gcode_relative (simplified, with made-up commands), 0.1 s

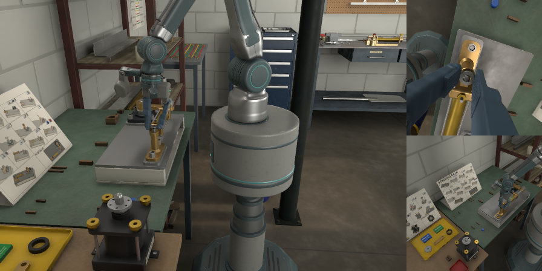R 356 234 1005, 8 5 -100, 100 3 8, 23. Base. Camera 67 1256 1441, 10 -91 -41, -99 -11 0

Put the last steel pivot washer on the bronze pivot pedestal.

G91 G1 X-0.8 Y0.0 Z0.0 A0.0 B0.0 C0.0 S0.4
